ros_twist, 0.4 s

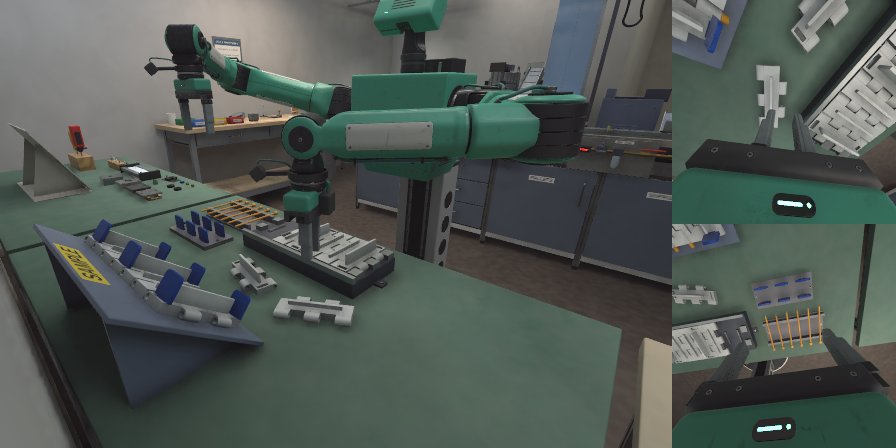R 576 -343 308, 0 0 -100, 0 -100 0, 110. L 639 147 126, 0 0 -100, -92 -40 0, 26. Base. Camera 1035 563 409, -69 -62 -38, -66 75 0

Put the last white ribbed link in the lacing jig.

right_twist: {linear: {x: 0.001, y: 0.002, z: 0.000}, angular: {x: 0.00, y: 0.00, z: 0.00}}
right_gripper: {position: 0.110}
left_twist: {linear: {x: 0.037, y: 0.053, z: -0.118}, angular: {x: 0.00, y: -0.01, z: 0.27}}
left_gripper: {position: 0.026}
cmd_vel: {linear: {x: 0.000, y: 0.000}, angular: {z: 0.000}}
